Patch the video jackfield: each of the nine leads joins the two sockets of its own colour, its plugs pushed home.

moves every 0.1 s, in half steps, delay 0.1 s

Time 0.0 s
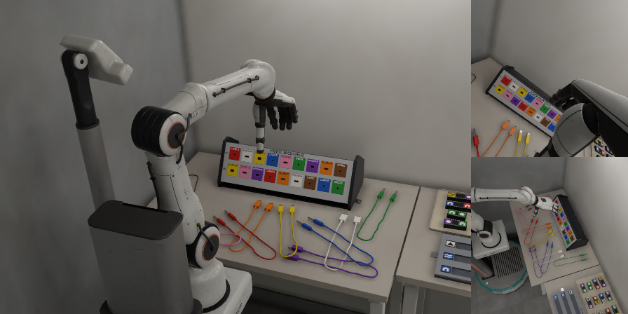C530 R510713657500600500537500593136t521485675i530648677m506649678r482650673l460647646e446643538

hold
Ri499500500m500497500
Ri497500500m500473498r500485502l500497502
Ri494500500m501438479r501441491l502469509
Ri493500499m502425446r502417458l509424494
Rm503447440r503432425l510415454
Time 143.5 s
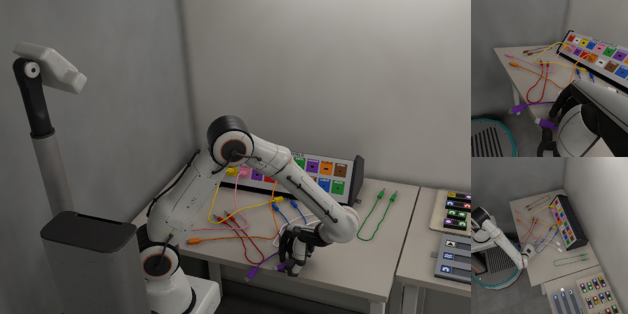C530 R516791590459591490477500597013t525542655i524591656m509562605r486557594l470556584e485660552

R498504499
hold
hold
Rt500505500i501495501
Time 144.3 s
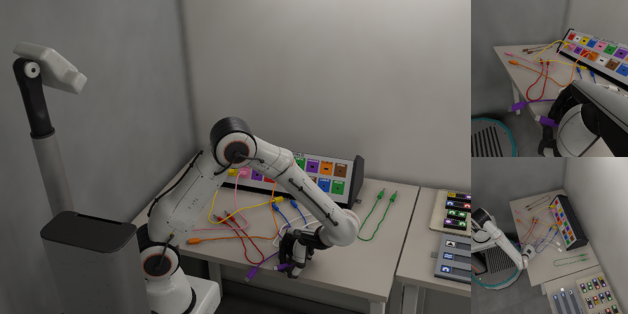C530 R516793590459591490477500597006t525546655i526586657m509562605r486557594l470556584e486661552

Rt500498499i500499499
Rt500502498i500497497m500500499r500500498l500500499
Rt500506496i501493495m500500495r500500496l500500496
Rt501510496i501491496r500500496l501500496
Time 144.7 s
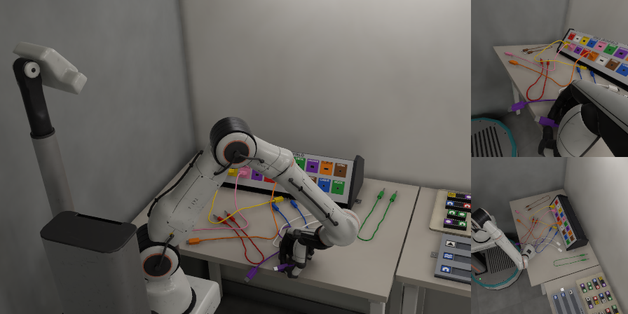C530 R516793590459591490477500597004t525547654i526583656m509562604r486557593l470556584e486661552

Rt501510497i502491496m500500495r500500496l501501496
Ri502491496m500500496r500500496l501501496
Ri502490496m500500496r500500496
Rm500500496r500501496l500501497
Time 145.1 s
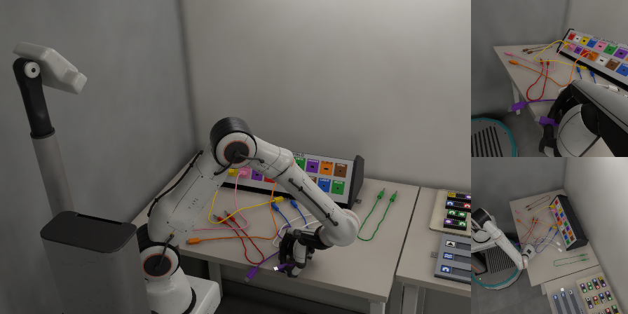C530 R516793590459591490477500597001t525550653i526582656m509562598r486557587l470557578e486661552

Rm500500496r500501496l500501497
Rm500500496r499501496l500501497
R498496499t501513495i502486492m500500496r499501497l500501497
R498492499t501514494i502485491m500501497r499502498
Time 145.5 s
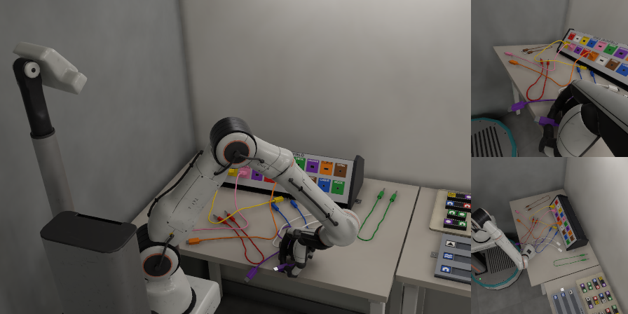C530 R516793590459591490477500597001t525550653i526582657m509562592r486558582l470558574e486661552

R499482504498500499500t501515494i503484491m500502498r500502498l500501498
R497470509496500501500i503483491m500502498
R494460523487504500500r500502499
R490458541477506500500
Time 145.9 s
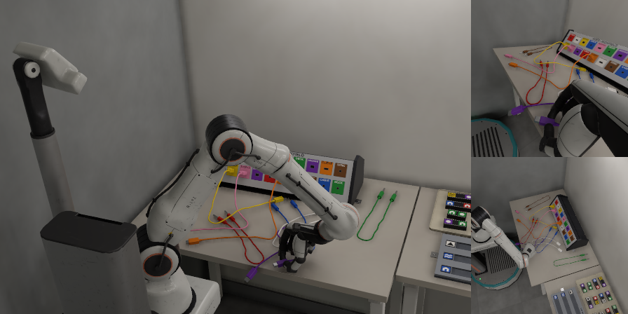C530 R516788591459590488478503597001t525551653i525582657m509564589r486560580l469559572e483659553

R483462562466510501500
R480470582461514497500
R475472595458518492500
R474472599462522489500
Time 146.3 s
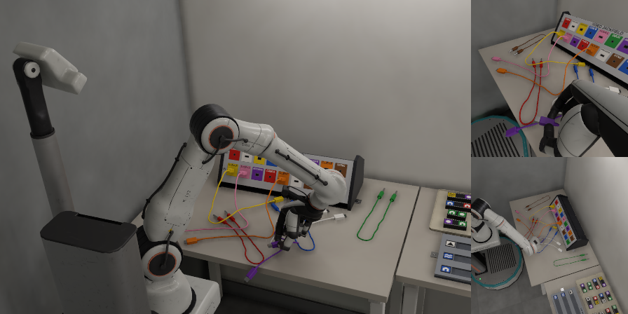C530 R511780608458584465489533594001t525551653i525582657m509564589r486561580l469559572e473655563

R473470601465526484500
R473470601469530481500
R471470600474532478500
R473470596479534476500
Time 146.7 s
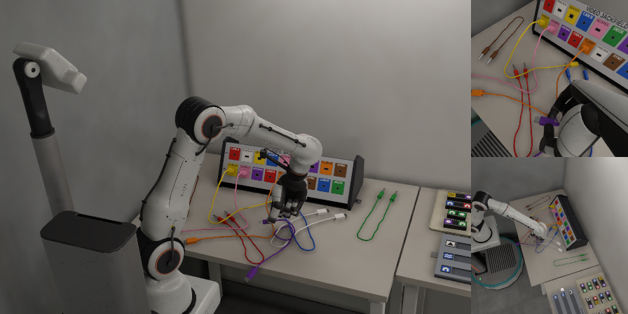C530 R505773629460579453514556582001t525551653i525582657m509564589r486561580l469559572e464653571

R473470594481538474500
R474472591486542474500
R474474586488544473500
R475474582491546471500
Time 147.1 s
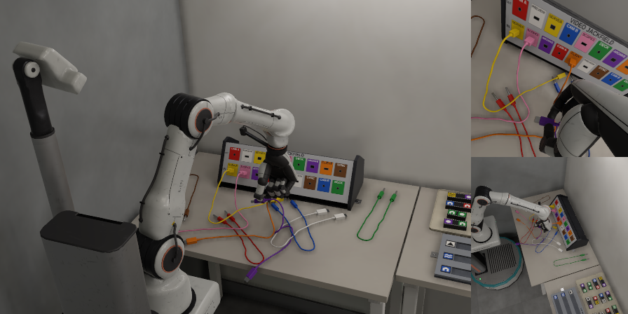C530 R500767650462581455548559565001t524551653i525582657m509564589r486561580l469559572e457653578

R477476579494550470500
R477480572495552471500
R478484569500556470500
R480490563502560469500
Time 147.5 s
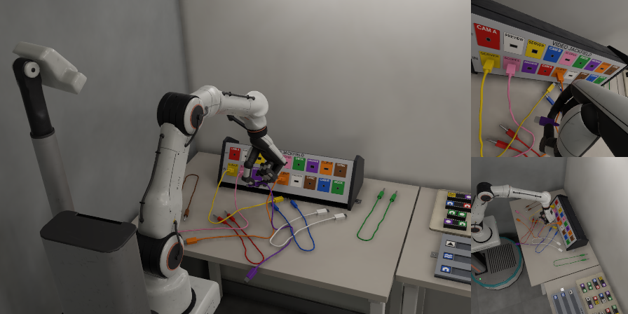C530 R495764667464587467581547536001t524551653i525582657m509564589r486561580l469559572e451655584

R481494555502562469500
R482498547502564469500
R483504536505564468500
R486512527507562467500t502513495i504483490
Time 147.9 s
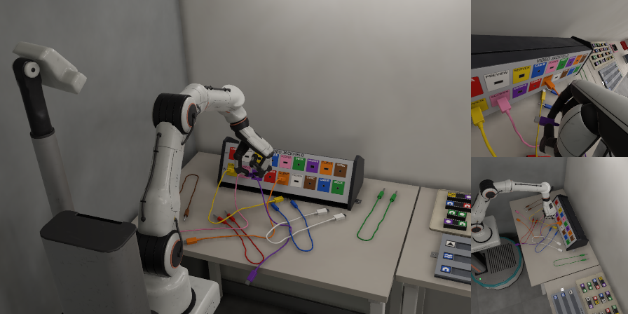C530 R491763678473595483596527499001t524551653i525582657m509564589r486561580l469559572e448658590

R491516520507556468500
R496518518507548475500
R499518515503534484500
R502514507501516492500
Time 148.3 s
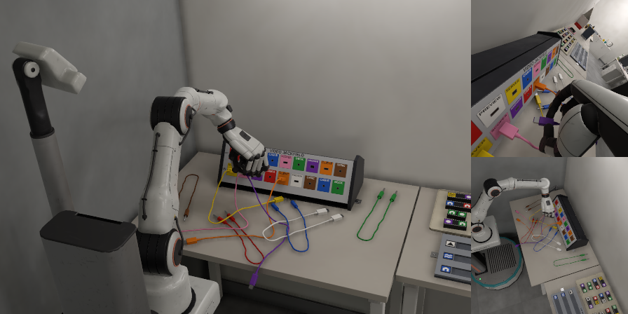C530 R491767684490599496591507460001t525551653i529582657m509564589r486561580l469559572e444665600

R503508503501506496500
R502500501
hold
hold
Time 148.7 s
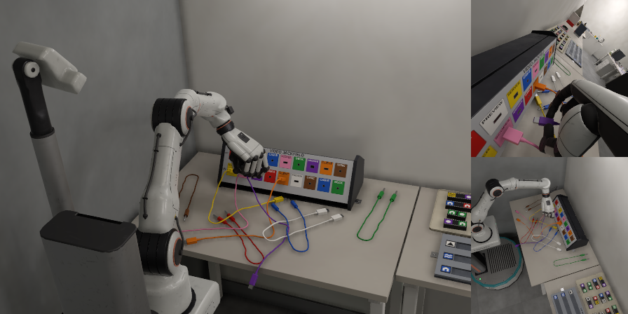C530 R491769685492600497590506457001t525551653i529582657m509564589r486561580l469559572e444666602

hold
hold
R501498496
hold
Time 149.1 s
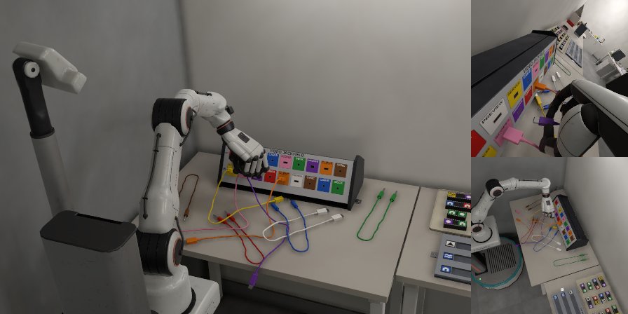C530 R491769685492600497590506457001t525551653i529582657m509564589r486561580l469559572e444666602

R501498496
hold
hold
R504500508494508500500t503514495
R507502517487516500500
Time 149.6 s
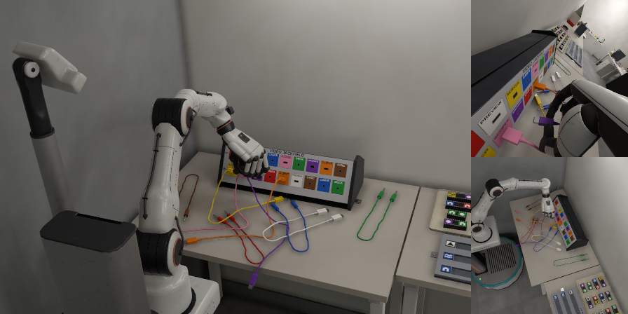C530 R491769685492600497590506457001t525551653i529582657m509564589r486561580l469559572e444666602

R509508522483520500500
R508510524481522500500
R509510522481522500500
R507508517485518501500
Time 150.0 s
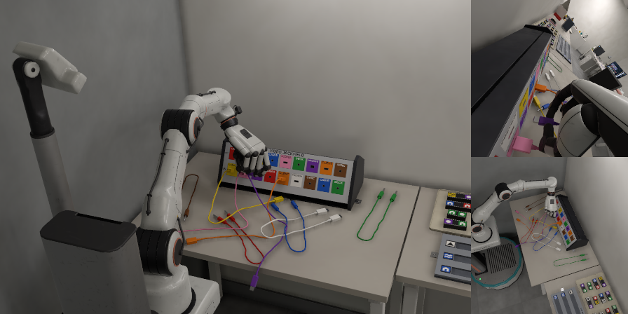C530 R493770690491598485582499443001t525551653i529582658m509564589r486561580l469559572e447680614

R503506510491512501500
hold
hold
R501498498
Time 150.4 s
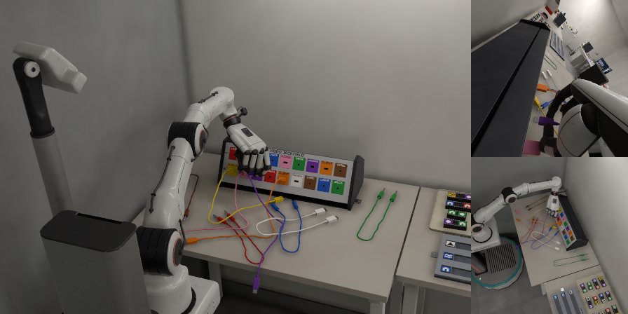C530 R493771692490597480578496437001t525551653i529582658m509564589r486561580l469559572e449693621

hold
Rt503513495i500482489
R501500498
R501502503502496501500
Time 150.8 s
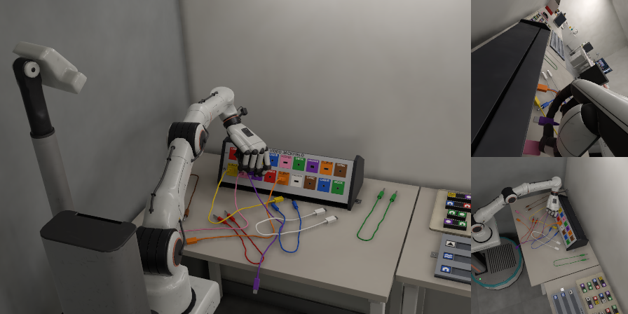C530 R493771692489597480578496437001t526551653i527582657m509564589r486561580l469559572e449694621

R504504506504494501500
R506504508
R504506506503498499500
R502504505
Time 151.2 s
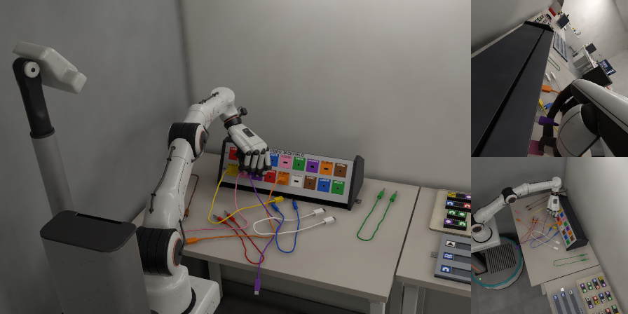C530 R494773694490598481580497440001t526551653i527582657m509564589r486561580l469559572e449694622

R501500503
R502500501
hold
hold
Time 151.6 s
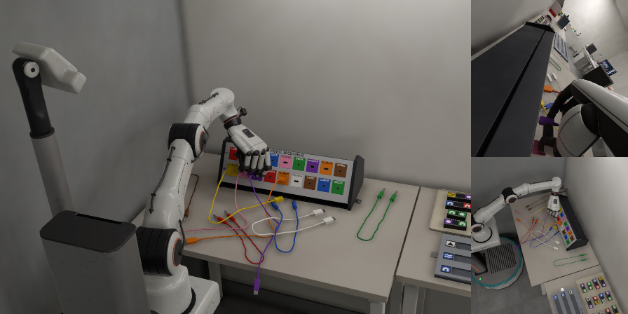C530 R494773694490598482580497440001t526551653i527582657m509564589r486561580l469559572e449695622

hold
hold
hold
hold
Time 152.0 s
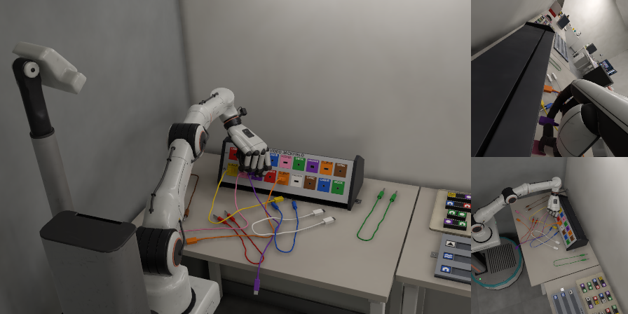C530 R494773694490598482580497440001t526551653i527582657m509564589r486561580l469559572e449695622

hold
hold
hold
hold
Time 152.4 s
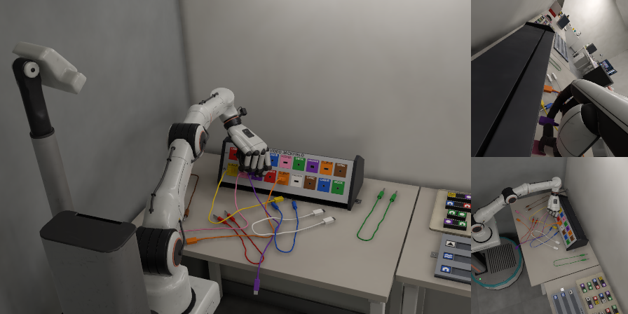C530 R494773694490598482580497440001t526551653i527582657m509564589r486561580l469559572e449695622

hold
R500496494
R496492488t503515495i503481488
R493490483
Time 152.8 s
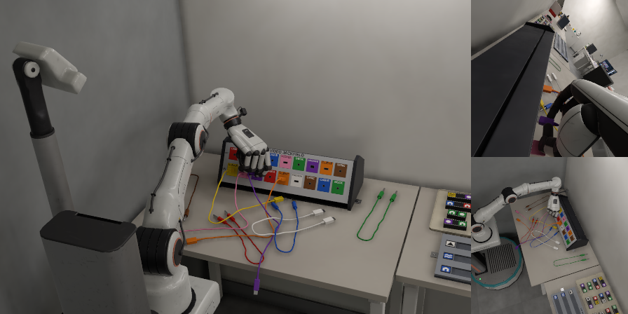C530 R494772693490598482580497440001t526550653i526582657m509564589r486561580l469559572e449693621

R493488483t502516494
hold
Rt502514495i504483489r499501499
Rt501509497i503486492m500500499l500501499
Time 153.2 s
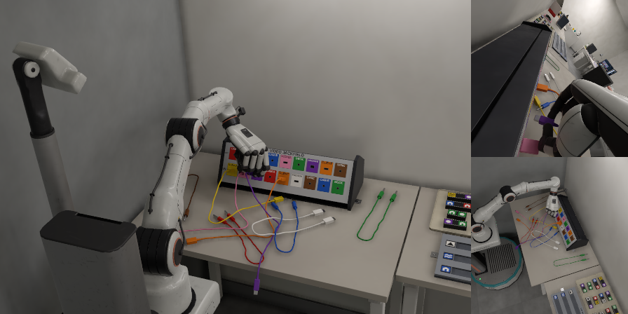C530 R493771691490598482580497440001t527551654i526582657m509564589r486561580l469559572e448689619

Rt500505499i501490494r499501498
Rr500500499
Rl501500501
Rm500500501
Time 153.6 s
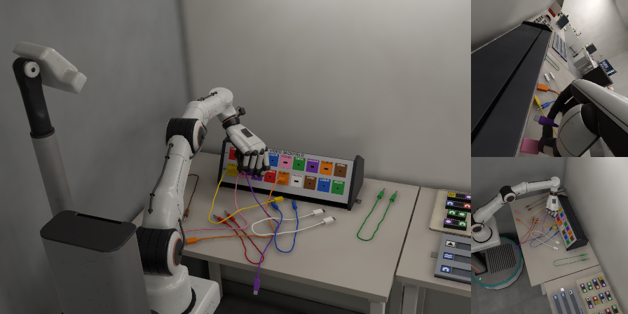C530 R493771691490598482580497440002t526549654i526582657m509564588r486561579l468560571e448689619

R502500501503492503500
R505502504507484505500
R508502507509482505500t501509497i502489493
R509504510508486507500t501511496i503487492
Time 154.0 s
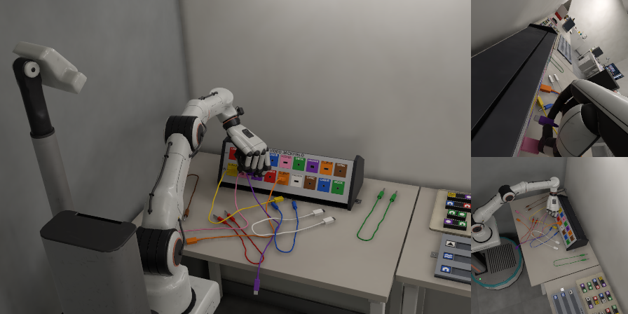C530 R494772692489598484584500446002t526549654i526582657m509564589r486561579l469560572e448687618

R507504509508494507500t501512495i503485491
R503502503506500506500t501514495i503483490
R500498500502500501500t501515494i503483489
R500498500498496495500t501513495
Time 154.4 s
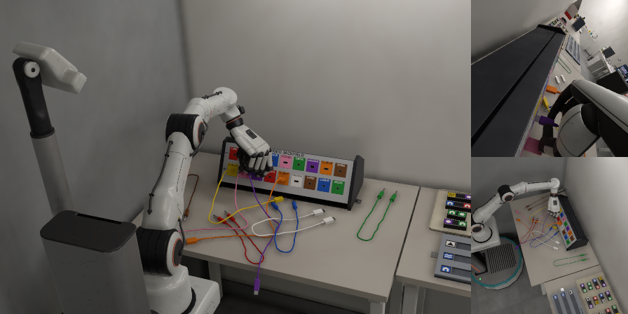C530 R495773694485598487586507450001t526550654i526581657m509564589r486561579l469560572e449685616

R500498500499498496500t501509497i502487492
R500498500503502503500t501511496i500484490
Rt501513495i501483489
Rt502514494i504483489
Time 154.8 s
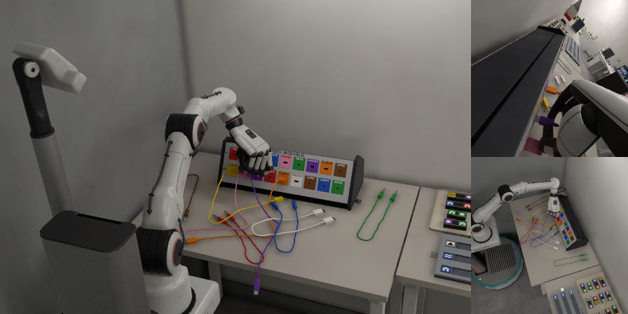C530 R495773694486598488586506450001t526550654i526581657m509564589r486561579l469560572e449684616

Rt502516494i504481488
hold
hold
R497502501i501480487
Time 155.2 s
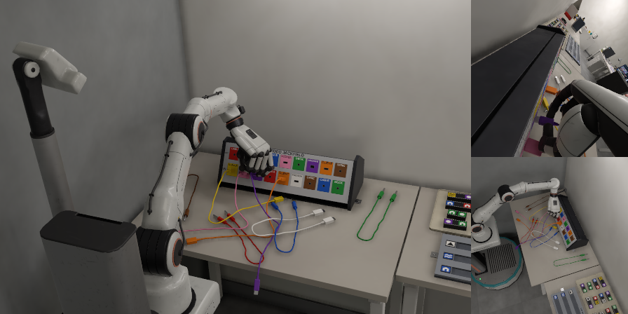C530 R495773694486598488586506450001t526551654i529582657m509564589r486561579l469560572e449684616

R497504501t503523489i503473481r500500501l501499501
R497504501t504525487i504471479
R499504502
R501504504t504526487r500500499
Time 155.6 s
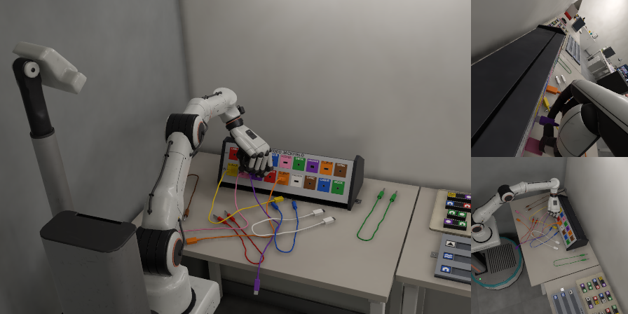C530 R495773695486598488586506450001t525551653i526582657m509564589r486561580l469559572e449684616

R501506504
hold
hold
hold
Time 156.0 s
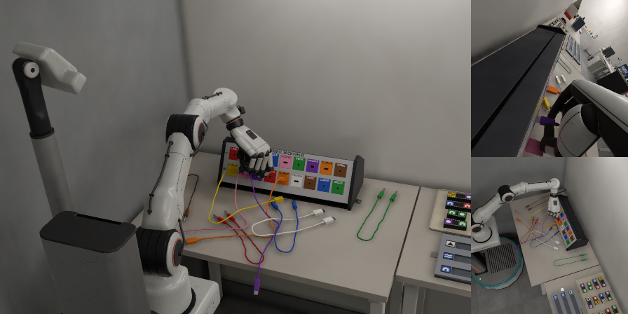C530 R495773695486598488586506450000t524552653i526582657m509564589r486561580l469559572e449685617

R496506505496500494500
R495506507494502492500
R495506507500508500500
R499506504503512510500
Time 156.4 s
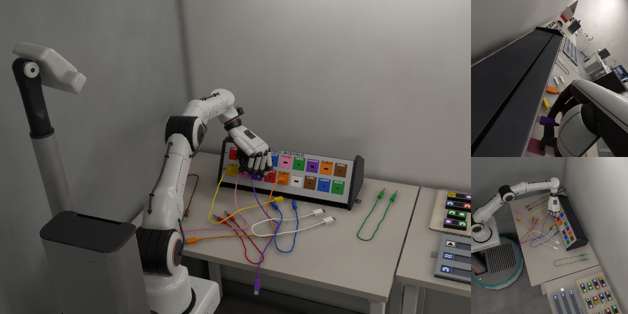C530 R495774695489599487585502448000t524552653i525582657m509564589r486561580l469559572e449687618

R499506504499504502500
R496506505494494492500
R498504506498498499500
R501506504505504510500t504526486i506472481
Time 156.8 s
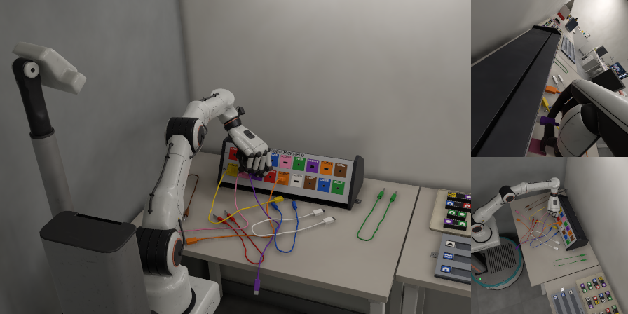C530 R495774695490599487584501446000t524552653i525582657m509564589r486561580l469559572e449688619

R499504502501500504500
R498504506494492492500
R498504506498498499500
R499504502504506512500
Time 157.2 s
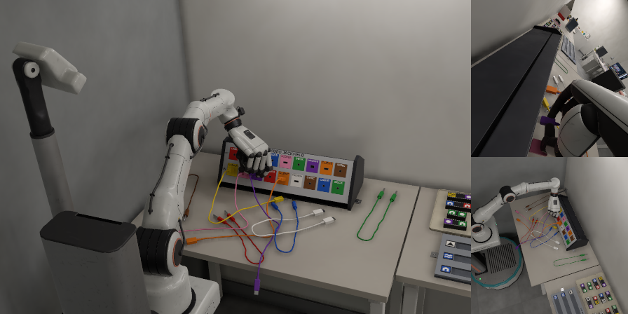C530 R495774696489599487584502445000t523553653i526583657m509564589r486561580l469559572e449689619

R499504502504502508500
R499502504499496497500
R498502506497496497500
hold
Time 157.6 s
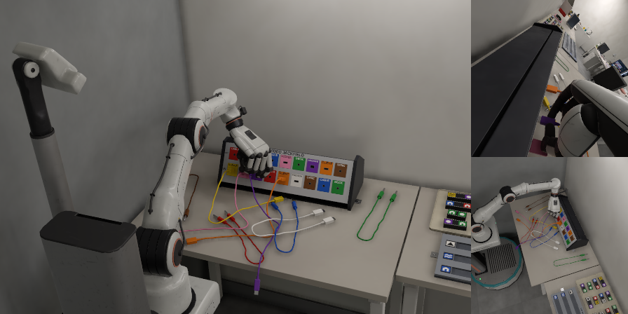C530 R495774696488598488583504445000t523553653i526583657m509564589r486561580l469559572e449689619

hold
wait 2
R500502500t505521489i505475485
R501500498t502509496i502488495
R501500498t499500500i500500501
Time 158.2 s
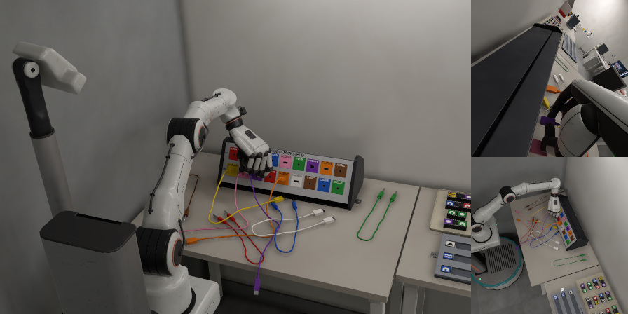C530 R495774695488598488584504445000t523552653i526583657m509564589r486561580l469559572e449689619

R501498498t500499500i500501500
R498498493t500499499i500502499
R496496488502498501500t501499499i500502499
R493494478506492500500t500496500i500504500m500500501r500500501l500500501
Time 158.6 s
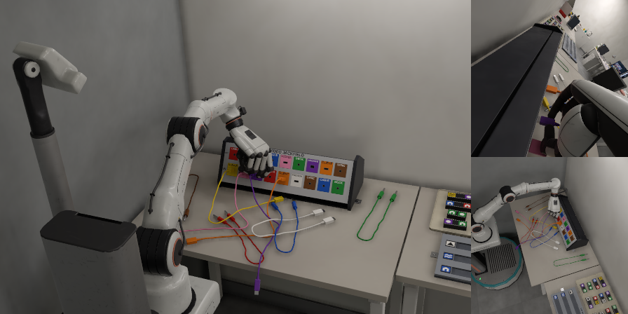C530 R495774695487598488584504446004t523550653i525585657m509564589r486561580l469559572e449688618

R491492471512488502500t500494501i499505499m500499507r500497504l500499502
R491494471516488503500t501493502i499503499m500499508r500497509l501497507
R495494477514490503500t501498501m500500508r500499506l501498504
R496496486508494501500i500499500m500500508r500499503l501498507
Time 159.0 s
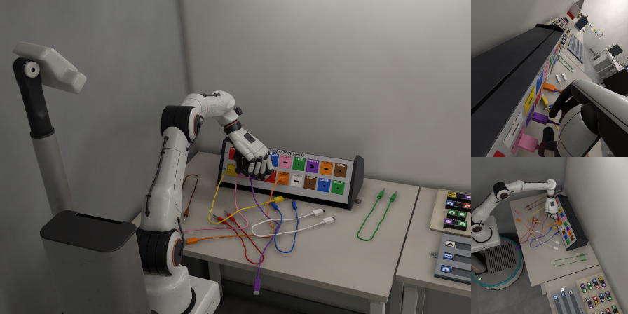C530 R493773690486599495588510453012t524544654i525590656m509563596r486558586l469557577e448675610

Rm500500503r500500503l501499506
Rm500500503r500501504
Rm500500503r500500503
Rt500502500i500497500m500499505r500499504l500500501
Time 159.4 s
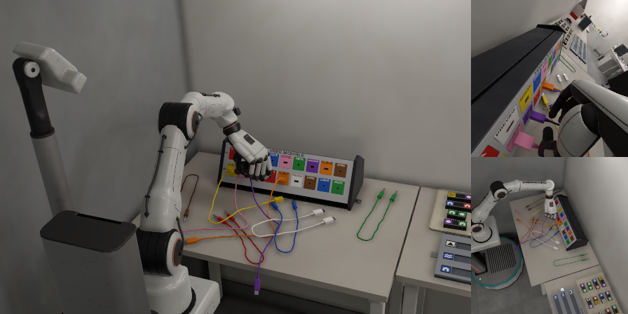C530 R493773690486599497589511455010t524544654i525589657m509563602r486558591l470555584e447671607

Rt501504500i501495500
R502498501i501495500
R504498501t500503500i500495500
R504498499t500502500i500495500
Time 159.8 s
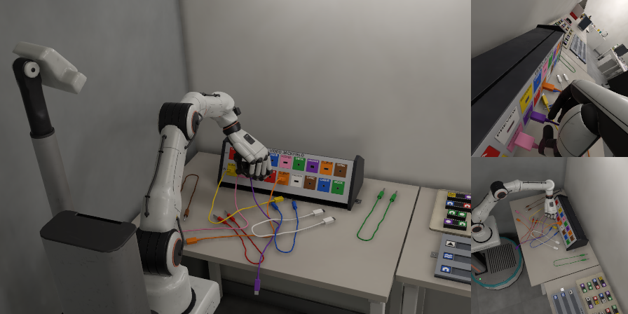C530 R493773690486599497589511455004t525548654i526585657m509562606r486557594l469555584e447671607

Rt500502500i501495500
Rt500503500i501495500
Rt500504500i501495500
Rt500504500i500495500
